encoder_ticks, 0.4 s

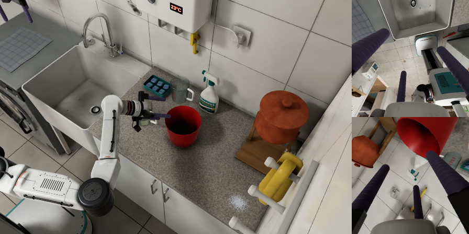R joints 101 74 80 113 5 93 -30, 697 -496 246, 69 -53 -49, -35 35 -87, 92. L joints 152 25 41 68 8 -126 68, 614 240 503, 0 0 -100, 0 -100 0, 116. Torso joints 777. Camera 55 -1015 1344, 48 33 -81, 58 -82 0
3195,2891,2956,3339,2105,3102,1708,92,3774,2329,2517,2822,2134,613,2827,116,777

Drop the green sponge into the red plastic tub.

done
